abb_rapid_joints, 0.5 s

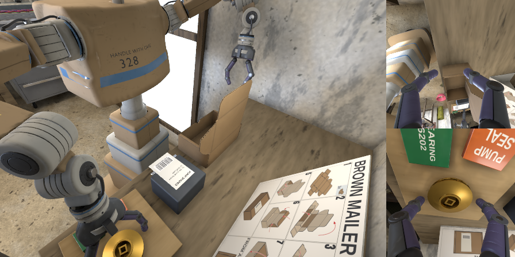R joints 109 64 -121 97 -59 -5 36, 445 -462 867, 30 -2 -95, 7 100 0, 105, tips 0 -61 146, 0 60 147. L joints 128 33 -118 101 -60 29 -30, 433 199 1015, 9 -26 -96, 97 -18 14, 52, tips 0 35 146, 0 -34 147. Torso joints 472. Base. Camera 622 -508 1357, -36 67 -65, 85 52 7
T_ROB_R: MoveAbsJ [108.6,64.1,-121.2,97.2,-58.9,-5.2,36.0], vmax, fine, tool0;
T_ROB_R: g_MoveTo 105.3;
T_ROB_R: Set_thumb [0.0,-61.5,146.0];
T_ROB_R: Set_index [0.0,60.4,147.0];
T_ROB_L: MoveAbsJ [127.7,33.0,-118.2,100.6,-59.8,28.8,-29.7], vmax, fine, tool0;
T_ROB_L: g_MoveTo 51.5;
T_ROB_L: Set_thumb [0.0,34.6,146.2];
T_ROB_L: Set_index [0.0,-33.5,146.5];
Set_torso [472.3];
Set_base [0.0,0.0,0.0];

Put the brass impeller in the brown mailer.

T_ROB_R: MoveAbsJ [108.6,64.2,-121.2,97.3,-58.9,-5.2,36.0], vmax, fine, tool0;
T_ROB_R: g_MoveTo 70.9;
T_ROB_R: Set_thumb [0.0,-58.7,146.2];
T_ROB_R: Set_index [0.0,42.2,147.0];
T_ROB_L: g_MoveTo 51.7;
T_ROB_L: Set_thumb [0.0,34.8,145.7];
T_ROB_L: Set_index [0.0,-33.9,146.6];
